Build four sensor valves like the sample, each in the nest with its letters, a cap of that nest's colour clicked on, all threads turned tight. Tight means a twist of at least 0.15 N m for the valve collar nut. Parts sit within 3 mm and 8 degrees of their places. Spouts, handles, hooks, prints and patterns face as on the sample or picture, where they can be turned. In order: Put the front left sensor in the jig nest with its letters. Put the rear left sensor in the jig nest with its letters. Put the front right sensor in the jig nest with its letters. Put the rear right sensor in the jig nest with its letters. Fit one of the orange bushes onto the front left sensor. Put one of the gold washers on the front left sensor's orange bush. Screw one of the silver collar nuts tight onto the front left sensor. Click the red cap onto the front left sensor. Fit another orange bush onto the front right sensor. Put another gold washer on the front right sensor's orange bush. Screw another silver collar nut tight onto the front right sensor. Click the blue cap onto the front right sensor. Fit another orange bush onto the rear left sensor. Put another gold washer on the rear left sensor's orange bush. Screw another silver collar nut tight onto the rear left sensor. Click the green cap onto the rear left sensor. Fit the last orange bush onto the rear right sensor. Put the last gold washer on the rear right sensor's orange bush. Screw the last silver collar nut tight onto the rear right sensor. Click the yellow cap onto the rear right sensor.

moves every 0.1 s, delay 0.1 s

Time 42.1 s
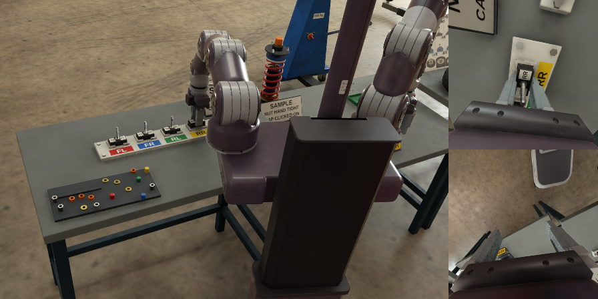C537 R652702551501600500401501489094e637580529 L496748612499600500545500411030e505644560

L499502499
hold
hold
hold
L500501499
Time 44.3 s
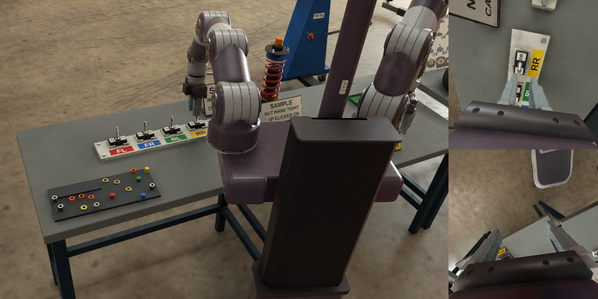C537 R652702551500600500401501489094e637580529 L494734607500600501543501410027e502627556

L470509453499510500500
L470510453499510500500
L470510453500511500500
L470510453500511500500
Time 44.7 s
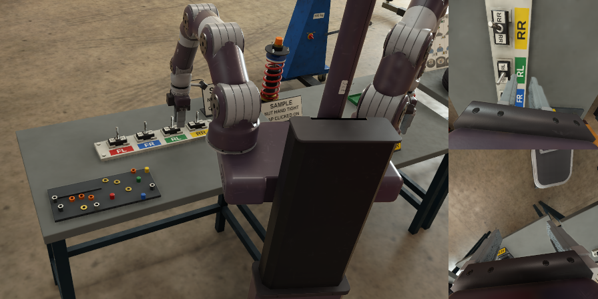C537 R652702551501600500401501489094e637580529 L479736587500600500530500405027e493622549

L471510453499511500500
L470510453499511501500
L470510453500511501500
L470509454500511500500
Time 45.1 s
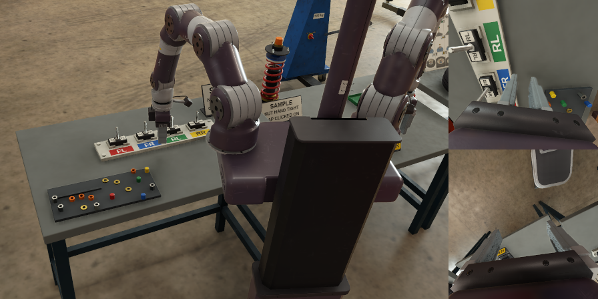C537 R652702551500600500401501489094e637580529 L465741568500600500514500401027e482621541

L471509454499511500500
L472509456499510501500
L476508462500507501500
L481507470500504500500
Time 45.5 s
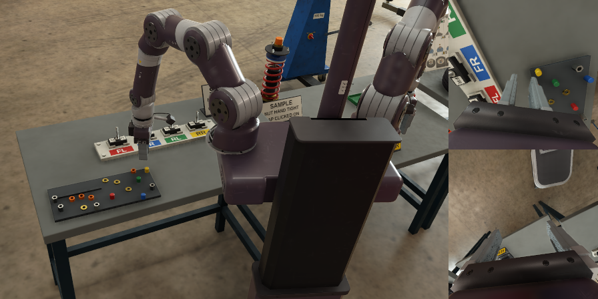C537 R652702551501600501401501489094e637580529 L452745549500600500498500400027e470622531

L488506482
L494506492499501501500
hold
hold
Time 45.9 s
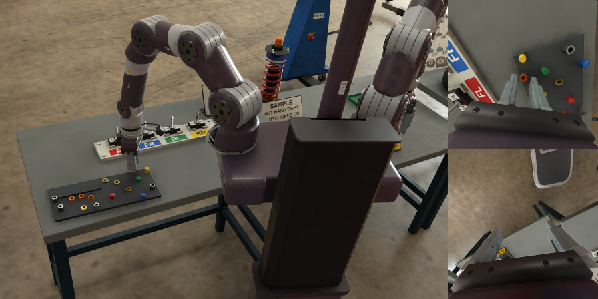C537 R652702551501600501401501489094e637580529 L446748541500600501494501400027e465625526

hold
hold
hold
L501500499501502500500
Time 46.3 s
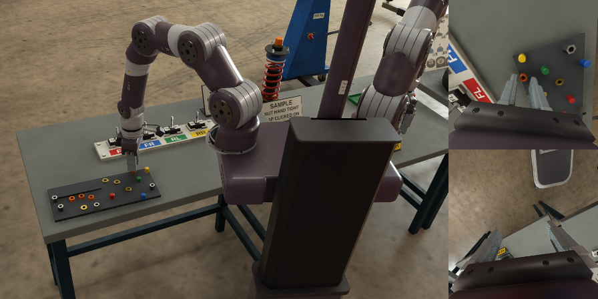C537 R652702551501600500401501489094e637580529 L446748541500600500494500400027e465625526

L501501499501505500500
L501503499500506500500
L501504499500505500500
L500506499500503500500
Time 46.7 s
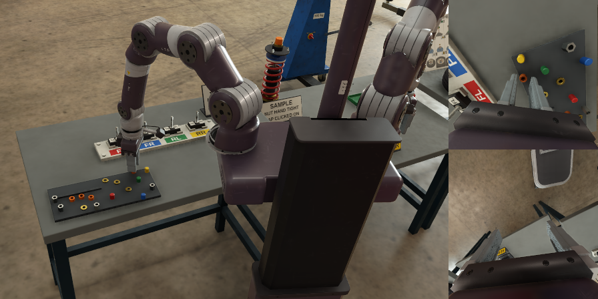C537 R652702551501600501401501489094e637580529 L446749541500600500488500401027e464626526

L500509499
L501508499
L500505499
L500502499
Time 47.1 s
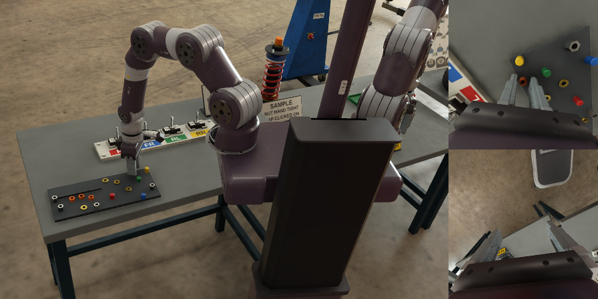C537 R652702551501600501401501489094e637580529 L446753541500600500485500401027e464629526

hold
hold
L501499499500500500473
hold
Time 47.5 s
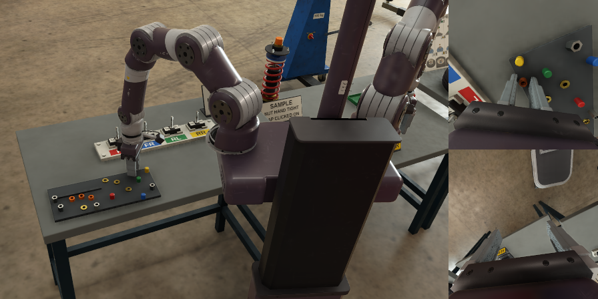C537 R652702551501600501401501489094e637580529 L446753541500600500485500401027e464630526

hold
hold
L499495500
L498489503
L494483511500502500500
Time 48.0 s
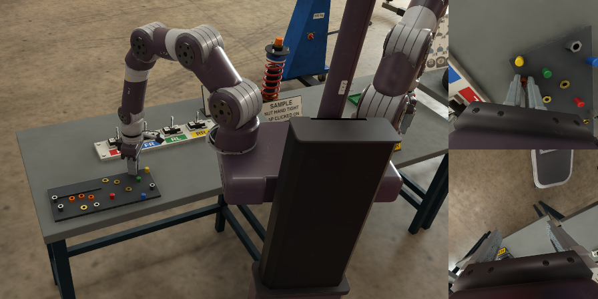C537 R652702551501600500401501489094e637580529 L446753541500600500485500401014e464629526

L488478523500506500500
L481475532500510500500
L479475536500513500500
L478475538500515500500
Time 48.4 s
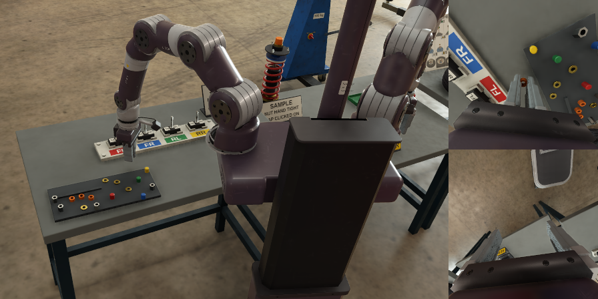C537 R652702551501600501401501489094e637580529 L441744550500600500477500403014e465625529

L478474538501515500500
L479475536501515500500
L480477533501515500500
L484485527500512500500
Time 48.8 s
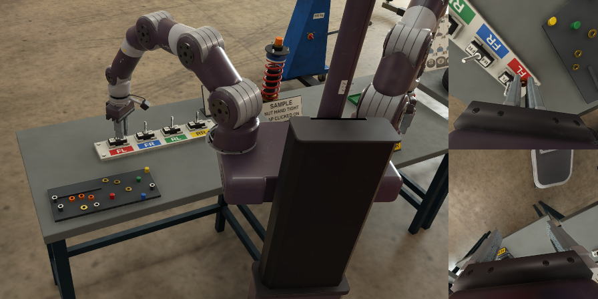C537 R652702551501600501401501489094e637580529 L432734567500600500456500410014e466625534

L489498519500507500500
L493507512
L497508505501501501500
L500505500
